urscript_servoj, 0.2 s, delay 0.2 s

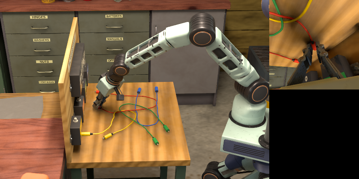R joints -43 36 -32 97 0 26 39, 649 132 24, 48 -15 -86, 31 95 0, 14. Torso joints 243. Base. Camera -93 1516 1043, 33 -79 -52, -92 -38 0
servoj([-0.7500, 0.6370, -0.5522, 1.6914, -0.0032, 0.4568, 0.6803])
rq_move(230)
set_torso([0.243])
set_base([0.000, 0.000, 0.0000])

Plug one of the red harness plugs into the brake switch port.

servoj([-0.7581, 0.6145, -0.5556, 1.7029, -0.0101, 0.4627, 0.6750])
rq_move(255)
set_base([0.000, 0.000, 0.0001])
